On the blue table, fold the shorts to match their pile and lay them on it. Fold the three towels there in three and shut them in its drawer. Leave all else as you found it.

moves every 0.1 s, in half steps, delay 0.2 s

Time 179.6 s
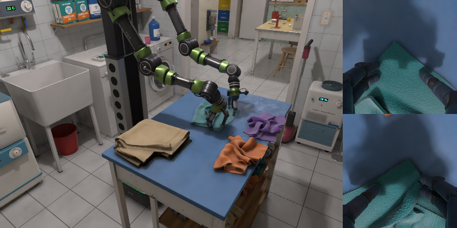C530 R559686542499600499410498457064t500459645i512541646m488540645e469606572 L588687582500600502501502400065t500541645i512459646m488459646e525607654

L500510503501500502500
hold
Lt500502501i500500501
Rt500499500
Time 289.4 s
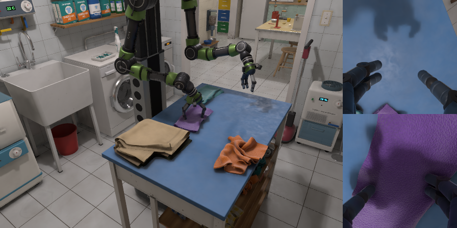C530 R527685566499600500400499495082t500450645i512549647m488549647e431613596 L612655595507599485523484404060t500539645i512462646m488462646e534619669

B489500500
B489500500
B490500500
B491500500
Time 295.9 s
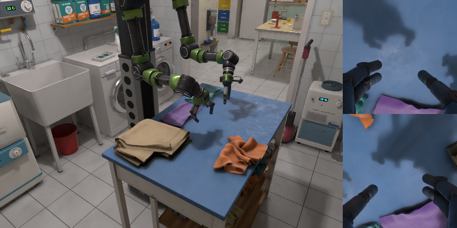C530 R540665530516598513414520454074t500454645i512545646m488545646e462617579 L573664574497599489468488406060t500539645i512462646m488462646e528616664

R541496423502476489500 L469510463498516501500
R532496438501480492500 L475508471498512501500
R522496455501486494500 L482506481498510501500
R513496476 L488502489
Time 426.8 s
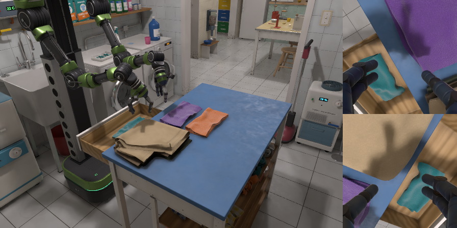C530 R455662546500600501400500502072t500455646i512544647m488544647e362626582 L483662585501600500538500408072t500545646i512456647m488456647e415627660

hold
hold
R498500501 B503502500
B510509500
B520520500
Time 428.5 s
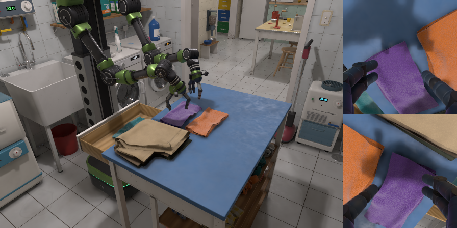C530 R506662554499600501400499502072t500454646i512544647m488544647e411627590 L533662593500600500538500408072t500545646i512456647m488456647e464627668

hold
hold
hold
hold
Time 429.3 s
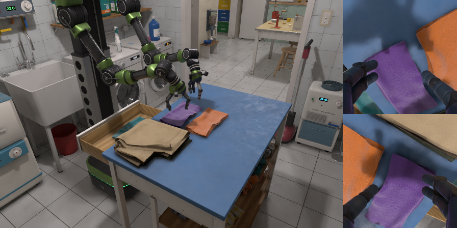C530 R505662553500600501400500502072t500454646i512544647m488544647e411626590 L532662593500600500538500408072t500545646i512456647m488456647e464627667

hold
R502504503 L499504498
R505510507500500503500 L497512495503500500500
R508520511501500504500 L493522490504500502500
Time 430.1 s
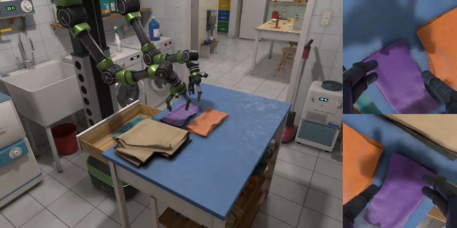C530 R506665554498600501400498502072t500455646i512544647m488544647e412626590 L532665591499600502538502408072t500545646i512456647m488456647e464626666

R513544515500500510500 L492546486509500503500
R511544512501500509500t500504500i500497500m500497500 L495546489509500503500
R507546510501500509500t500500499i500499500m500499500 L494548492509500503500
R506546508500498507500t500504500i500497500m500497500 L498548494508500504500
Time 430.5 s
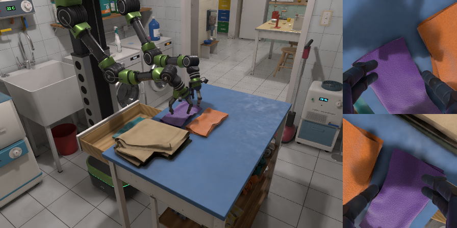C530 R508672557492600501400492502071t500455646i512544647m488544647e415624591 L531672589497600507538508408072t500545646i512456647m488456647e466624663

R502546506500498507500t500499500i500500499m500501500 L498546497507500503500
R501544504i500501500m500501500 L499542498
R500538503500500503500i500501500m500501500 L497538500503500500500
R498530501 L498530501
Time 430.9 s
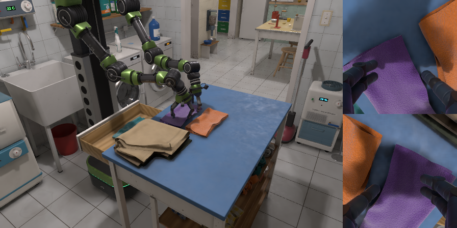C530 R510680558487599501401487502066t500458645i512541646m488542647e419621590 L531680587495599513538513408072t500545646i512456647m488456647e467621660

R498522501 L498522501
L497512502
hold
L497510502
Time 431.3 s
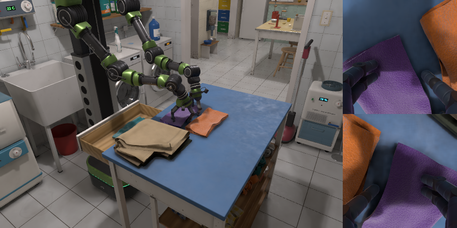C530 R510686558486599501401486502068t500457645i512542646m488542647e420620590 L531685587495599513538514408072t500544645i512455647m488456647e468620659

hold
Li500501500
Lt500502501
R496506501t500502500i500498500m500499500 L496508505t500498501m500501500
R493506500t500508500i500494500m500494500 L495508506504500502500t500493500i500505500m500505500
R490506500501500504500t500516498i500488499m500488499 L494510509t500484498i500512499m500512499
R488506501t500527494i500479497m500479497 L494510512507500503500t500472494i500521497m500521497
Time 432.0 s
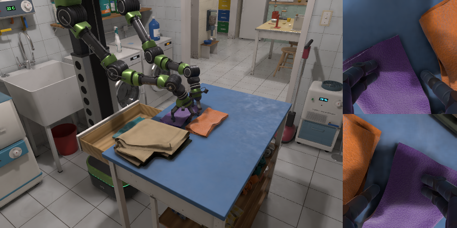C530 R510686558487599501401487502068t500457645i512543646m488543647e420620590 L531686587496599512538513408071t500544646i512455647m488455647e468620659

R487504502501500504500t500526493i500478496m500478496 L492508513t500471492i500523496m500523496
R490500502501500504500t500516496i500483497 Lt500476492i500522495m500523495
R490502502t500505500i500492499m500492499 L494502509504500502500t500489496i500513497m500514497
R491500501501500504500t500492504i500503502m500503502 L496502508t500506504i500499502m500500501
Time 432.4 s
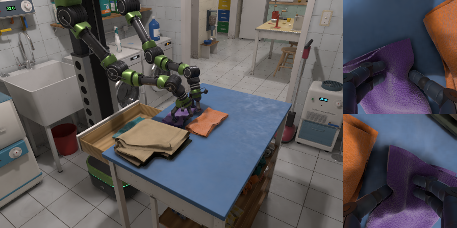C530 R509686558485599501401485502026t500482641i512526644m488525645e420621590 L530686588495599515538516409030t500519641i512472644m488472645e468621659

Rt500484505i500509503m500509503 L496502508504498502500t500519507i500489504m500490503
R491500501501500504500t500484505i500511504m500511503 L494502509504498502500t500521507i500487504m500487504
R490502502499500506500t500492503i500507503m500507502 L494502512504500502500i500490503m500491503
R487502502499500506500t500497501i500505502m500505501 L492504513507500503500t500513503i500493502m500493502
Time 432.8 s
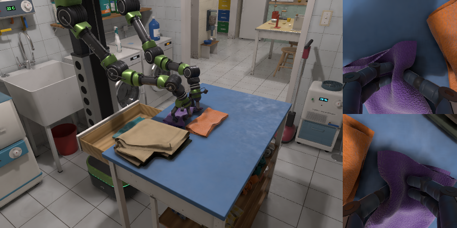C530 R508686558483598501402483502030t500476644i512523645m488524645e420620590 L530686589494598517538518409025t500520642i512477644m488477644e468620659

R488504501500500507500t500502500i500499500m500498500 Lt500502502i500500501m500501501
R488506501500500507500t500510497i500492498m500492498 L494508509507500503500t500494500i500506499m500506499
R488506501501500509500t500519494i500485496m500485496 L492510510508500504500t500483496i500514497m500514497
R490504502500500507500t500528488i500477492m500478493 L492510513508500504500t500474490i500522493m500522493
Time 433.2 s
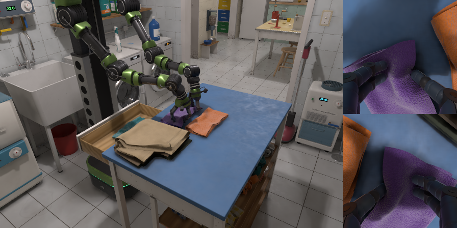C530 R506686558480598501402480502037t500473645i512527647m488527646e420620590 L529685590493598519538520410038t500526645i512472647m488472647e468620659

R491500501500500507500t500525488i500477492m500478492 L494506512511500505500t500474488i500523492m500524492
R491500501501500509500t500515493i500484495m500484495 L495502511510500503500t500484493i500516495m500517495
R490500500500500510500t500512496i500488497m500487497 L497500509509500503500t500488496i500512497m500512497
R490500500500500510500t500510497i500490497m500489497 L495502511509500503500t500490497i500510498m500509498
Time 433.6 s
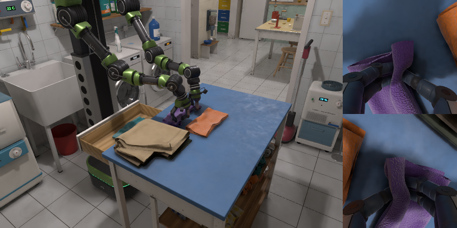C530 R505686558476597501403476502004t500492639i512513642m488513643e421619590 L529687591491597523537524410007t500509640i512485643m488485643e468619658

R487500499t500516493i500485495m500485494 L496502512508500504500t500485493i500513495m500513495
R487500499501500504500t500516493m500486494 L495502513507500503500t500485493i500513495m500513495
R487500499t500520490i500482492m500483492 L496500515t500479489i500518492m500518492
R486500498t500521489i500482492m500482492 L496500515t500478488i500519492m500519492
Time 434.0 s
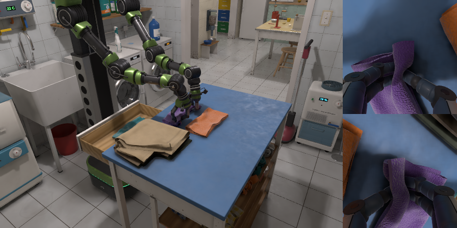C530 R504686558471596501404471502003t500491640i512512644m488511644e423618590 L528686592489596527537529412006t500510641i512486644m488487644e469618656

Li500520492
Ri500481492 L499502513t500477488
Rt500521488m500481491 Li500520491m500518491
Rt500522488i500481491 Lt500477487
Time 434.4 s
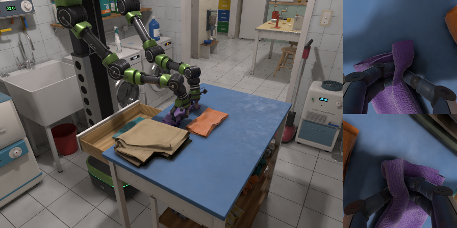C530 R503686559471596502404471501002t500491641i512511644m488511644e422618590 L527686593489595528537531412005t500510641i512487644m488488644e469618656

Lm500519491
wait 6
R491494497502500496500 L500494510496500501500
R489484498504500492500 L496484512490500502500
R486470500510498486500 L493470515482502503500
R485456503511498480500 L489456515475502503500
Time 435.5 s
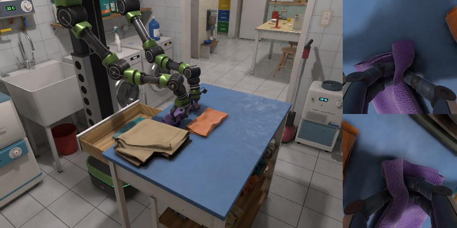C530 R503685559472596503404472501002t500491641i512510644m488510644e421619590 L527685593488596526536529411005t500510641i512487645m488489644e468619658

R480446507511498478500 L484448519474502501500t500476487
R475440510510498479500 L480442521474502501500
R469440512505498482500 L476440524482502498500
R464440515500498486500 L471440528487502495500
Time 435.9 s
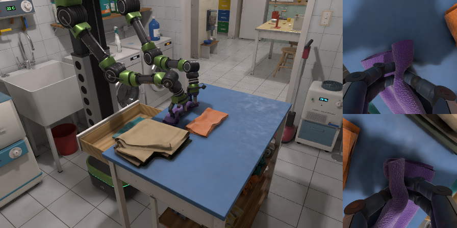C530 R501678560483598508401483499002t500491641i512510644m488510644e414625591 L525678595488598513535516408005t500510642i512487644m488489644e464626665

R460442520498500490500 L465442530493502493500i500520491
R457442523496500491500i500481491 L461444532494500492500
R456444524495500493500t500523487 L460446533495500493500
R454446525495500493500 L460448533495500493500
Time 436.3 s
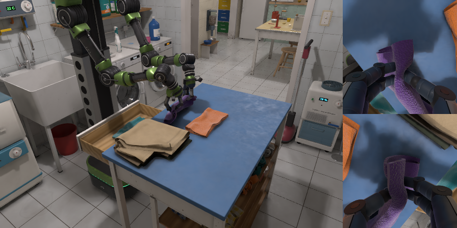C530 R497669563490599508401490498002t500491641i512510644m488510644e408629593 L520669598491599507535510407005t500511642i512488644m488489644e460630670

R454448525 L460450533
R452450526498500497500 L461450535498500497500
R452452526 L458452537
R451454527499500498500 L458454537499500498500t500475486
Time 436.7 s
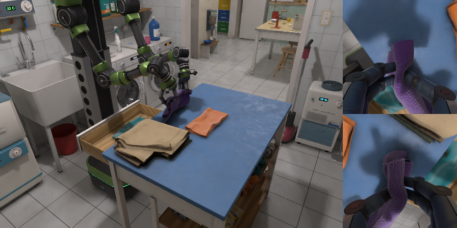C530 R490660568494600505400494499002t500491641i512510644m488510644e401633597 L513660603494600504535506406005t500511642i512488644m488489644e454634675

R454458525499500498500 L458460534
R456462524499500498500 L461464532500500497500
R464470518 L468472527i500520491
R470478513 L476478522
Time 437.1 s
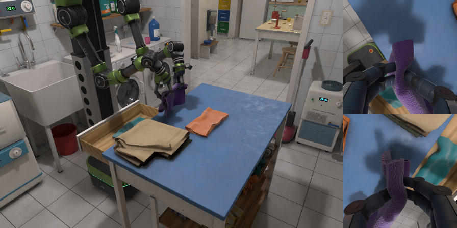C530 R483654572495600504400495499002t500490641i512510644m488510644e397635599 L507654607495600503535504406005t500511642i512488644m488490644e451636678

L487488516500500500500
R490492502
hold
hold
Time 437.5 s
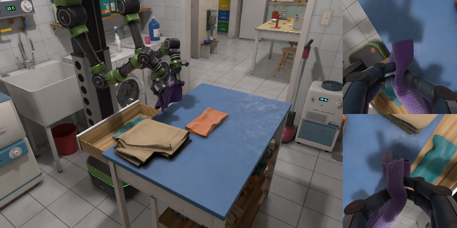C530 R480651575496600504400496498002t500490641i512510644m488510644e394636600 L503651609496600503535504406005t500511642i512488644m488490644e448637680

hold
L499498506
hold
hold
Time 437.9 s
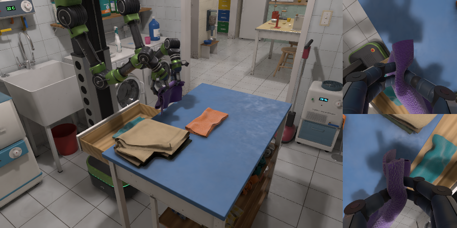C530 R480651575495600504400495498002t500490641i512510644m488510644e395636600 L503651609496600503535504406005t500511642i512488644m488490644e448637680

hold
hold
hold
hold
hold
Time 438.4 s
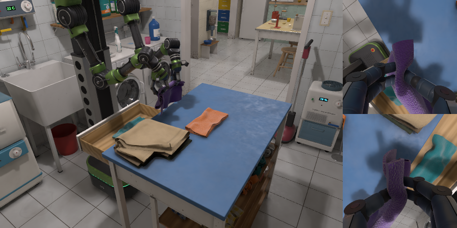C530 R480650575495600504400495498002t500491641i512510644m488510644e395636600 L503651609496600503535504406005t500511642i512488644m488490644e448637680

hold
hold
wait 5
B496496500
B488488500
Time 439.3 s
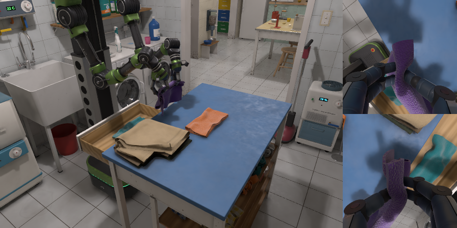C530 R480650575495600504400495498002t500491641i512510644m488510644e395636600 L503651609496600503535504406005t500511642i512488644m488489644e448637680

B477477501
B468468501
B460461501
B456457500
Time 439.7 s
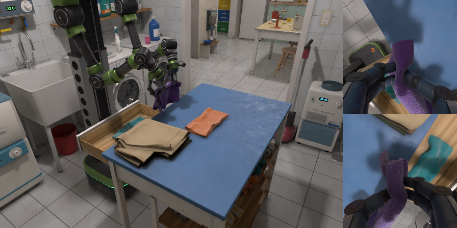C530 R470651573495600504400495498002t500491641i512510644m488510644e383636598 L493651608495600502535504407005t500511642i512488644m488489644e436637678

B455456501
B457458501
B462462501
B469469500
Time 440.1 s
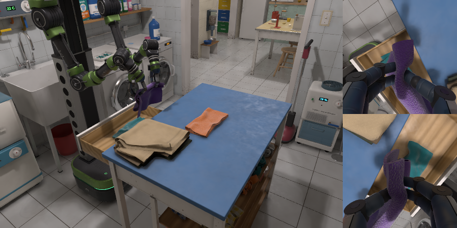C530 R443650569496600504400496498002t500491641i512510644m488510644e358636594 L466650603496600503535504407005t500511642i512488644m488489644e411637674

B478478500
B488488500
hold
hold
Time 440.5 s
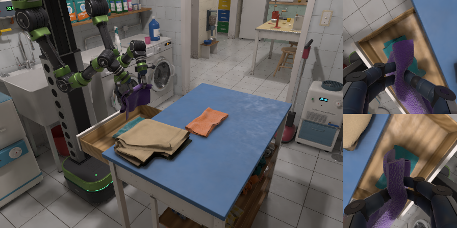C530 R428650566496600504400496498002t500490641i512510644m488510644e345636591 L452650601496600503536504407005t500511642i512488644m488490644e398637671

R502500499
hold
R488496496499500498500
hold
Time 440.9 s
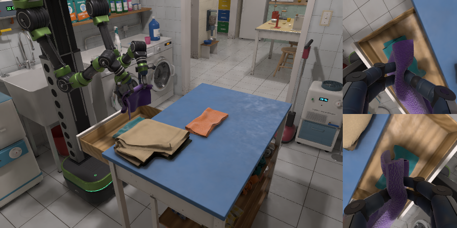C530 R431651566495600504400495498002t500491641i512510644m488510644e345636591 L454651601496600503536504407005t500511642i512488644m488489644e398637671

hold
hold
hold
hold
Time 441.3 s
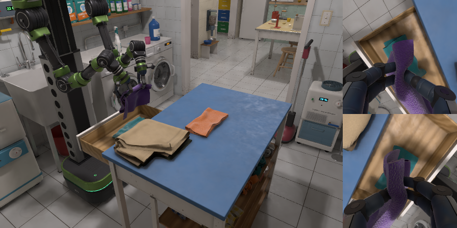C530 R429650566496600504400496498002t500490641i512510644m488510644e344636591 L452651601496600503536504407005t500511642i512488644m488490644e397637671

hold
hold
R497498502 L497498502
R498498501
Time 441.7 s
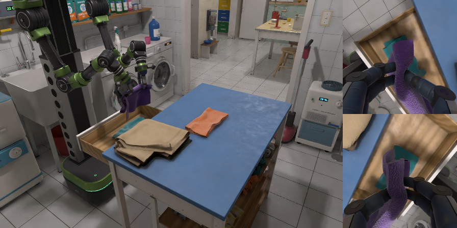C530 R430651566496600504400496498002t500490641i512510644m488510644e344636591 L453651601496600503536504407005t500511642i512488644m488490644e398637671

hold
hold
L499498503
hold
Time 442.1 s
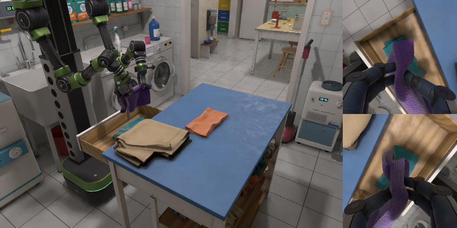C530 R430651566496600504400496498002t500491641i512510644m488510644e344636592 L453651601496600503536504407005t500511642i512488644m488489644e397637671

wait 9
R486500505 L492500510
R476502511 L481502518
R459506521 L466506528
R449510528 L453510535500502500500
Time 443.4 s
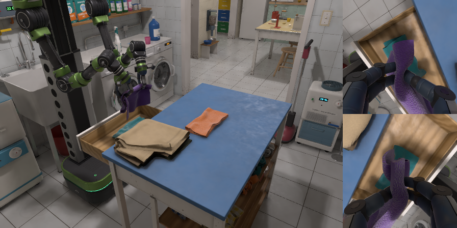C530 R429651567496600504400496498002t500491641i512510644m488510644e343637592 L452651601496600503536504407005t500511642i512488644m488489644e397637672

R439514535 L445514540
R436520537 L442520543
R436524537500498500500 L445526543
R441530534 L448530541500502500500
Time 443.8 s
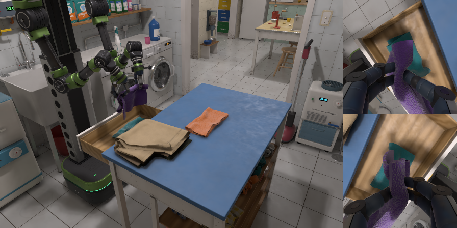C530 R423652571496600504400496498002t500491641i512510644m488510644e337639595 L446653605496600503535504406005t500511642i512488644m488489644e392639676

R447532529 L455532536
R452534526 L460534533
R460538520 L466538528500502500500
R467540516 L473540524
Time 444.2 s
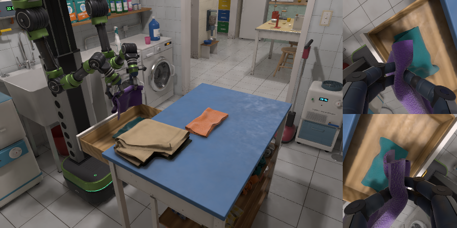C530 R414657577496600504400496497002t500491641i512510644m488510644e327641599 L437657611496600502534504406005t500511642i512488644m488489644e384641685

R475544510 L481544518501502502500
R481546508501500502500 L487548514
R486554505 L492554510
R488560504502500503500 L494560509501500502500
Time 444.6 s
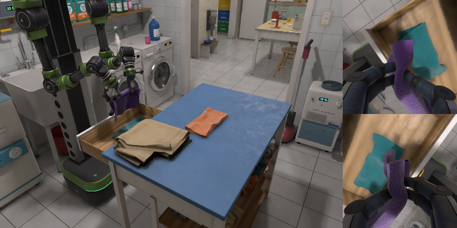C530 R409663580496600504400496497002t500491641i512510644m488510644e318642602 L432664614496600502533504406005t500511642i512488645m488489644e379642691

R489566502 L494566509502500503500
R491568501501500502500 L496568508
R493568500502500503500 L498570508502500503500
R494568499503500505500 L500568507502500503500
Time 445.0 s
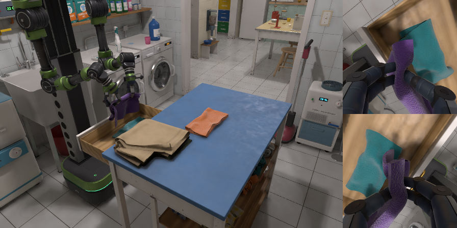C530 R407674581494600505400494497002t500491641i512510644m488510644e314642603 L431674615494600504533505406005t500511642i512488645m488489644e376642694

R501566494506498508500 L507566503506500508500
R509564489509498513500 L514564495511500512500
R521556481510500515500 L525556487513500515500
R529548475510500515500 L534548482511500516500
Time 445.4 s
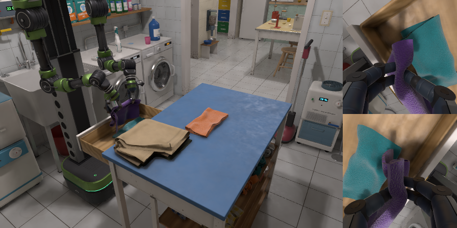C530 R407684581491599507400491497002t500491641i512510644m488510644e313642604 L431684615492600505533508406005t500511642i512488645m488489644e376642695

R537540469510500515500m500481490 L542540476510500515500m500519491
R542536466509500513500 L547536473509500513500i500521490
R544534465508500512500 L548534471508500512500
R542536466507500510500 L548536471507500510500
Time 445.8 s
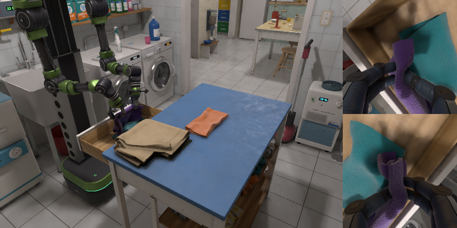C530 R412694578482597513402482496002t500491641i512510644m488510645e326641599 L436694612482598512532518407005t500510642i512487645m488489644e385641685

R540538467506500508500 L545538474506500508500
R539540468505500507500 L543540475505500507500
R534538472 L538540481
R527536476 L533536484
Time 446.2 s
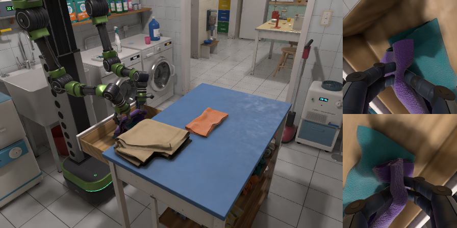C530 R419699573476596517403477495002t500491641i512510644m488510645e335639595 L443699607476596516531523408005t500510642i512487645m488489645e392639678

R519530482 L524530489
R511524488 L517522493
L509514499
R501506494
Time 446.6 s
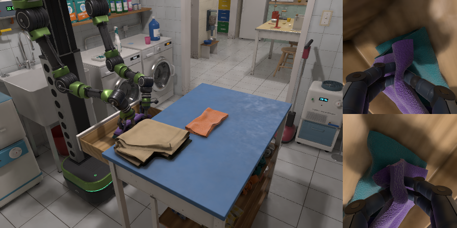C530 R424706570474595518403475495002t500491641i512510644m488510645e342637592 L448706603474595517530525408005t500510642i512487645m488489645e398637672

L502502503
hold
hold
hold
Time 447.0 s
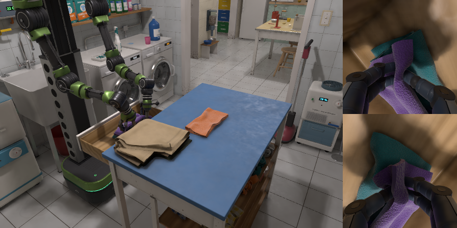C530 R426708569474595518403475495002t500491641i512510644m488510644e344636591 L449707603475595517531524408005t500510642i512487645m488489645e399636671

R493490500499500498500 L497490507499502498500
R487480502498500497500 L492480510498502497500
R482464505497500495500 L486466515497500495500
R477452509494500492500 L481454518496500491500
R474442511493500490500 L475444524495500489500
